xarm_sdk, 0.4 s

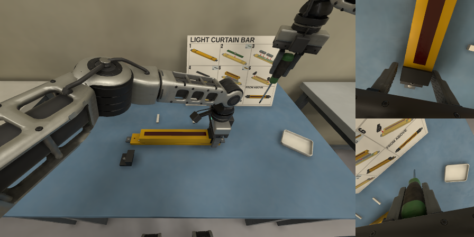R 526 -361 227, 0 0 -100, -48 -88 0, 29. L 407 -150 27, 0 0 -100, 100 -4 0, 64. Base. Head -2 49. Camera 118 -3 466, 66 -3 -75, -4 -100 0
right.set_servo_cartesian([526.0, -361.2, 227.0, -179.9, 0.3, -28.9])
right.set_gripper_position(223)
left.set_servo_cartesian([406.6, -150.0, 26.6, -180.0, 0.0, 87.5])
left.set_gripper_position(491)
base.move(0.0, 0.0, 0.0)
head.move(-2.4, 48.7)

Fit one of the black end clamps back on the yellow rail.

right.set_servo_cartesian([526.0, -361.2, 227.4, -179.9, 0.3, -28.9])
right.set_gripper_position(149)
left.set_servo_cartesian([406.3, -150.3, 40.8, -180.0, 0.0, 87.5])
base.move(-0.1, 0.0, 0.0)
